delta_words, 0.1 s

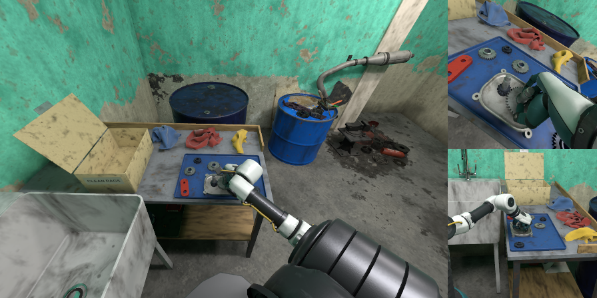R 15 649 492, -26 97 -4, -15 0 99, 13, tips 18 27 107, 19 65 109, 6 45 63, -10 42 56, -22 42 51. Base. Head -39 41. Camera 1473, 1 67 74, 100 -1 0

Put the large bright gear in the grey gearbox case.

R right 0 close 13t500499500i500499500m500500500r500500500l501500500 B500500500
